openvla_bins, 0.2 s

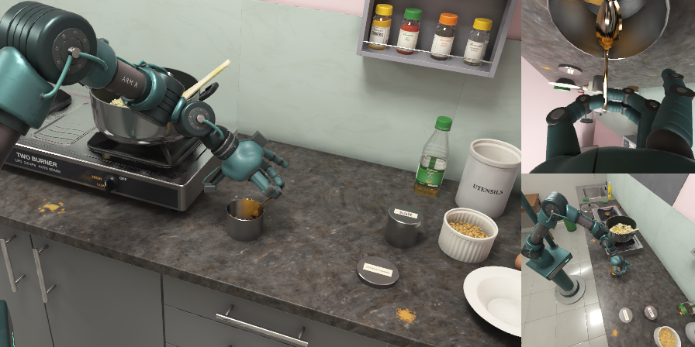R 40 36 1166, 71 59 38, -12 -43 90, 1, tips 0 -14 129, 35 83 142, 12 5 131, -12 5 130, -35 85 142. Camera 749, 6 -85 -53

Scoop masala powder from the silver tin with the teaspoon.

127 135 132 128 123 136 0 128 128 128 128 128 128 128 128 128 128 128 128 128 128 128
